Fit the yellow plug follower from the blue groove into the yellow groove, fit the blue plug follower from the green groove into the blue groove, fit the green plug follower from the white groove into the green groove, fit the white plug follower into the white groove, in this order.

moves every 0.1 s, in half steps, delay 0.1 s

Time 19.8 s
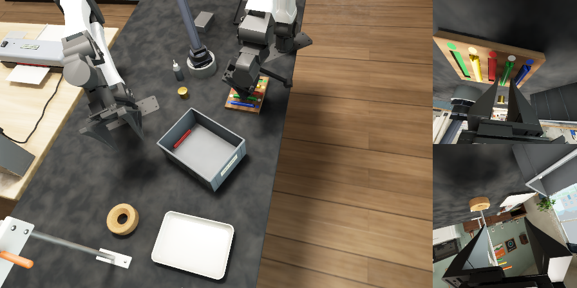C559 R422653336533558426594479526075 L501679392461589524469512406020

L501514506500500500487
L499514506
hold
hold
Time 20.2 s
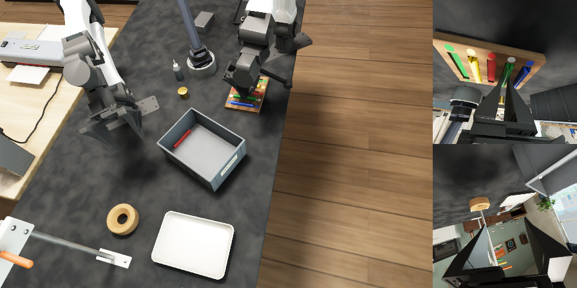C559 R422653336533558426594479526075 L501679392460589523469511405011

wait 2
L500488502502502500500
L498466500500502500500
L503458514500500498500
L511460528497498495500
L519470555496498491500
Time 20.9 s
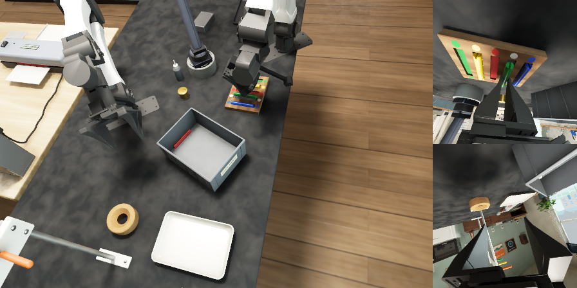C559 R422653336533558426594479526075 L502675394461589524469512406011

L526482576497500488500
L528496586497500488500
L529506578497498488500
L520516559
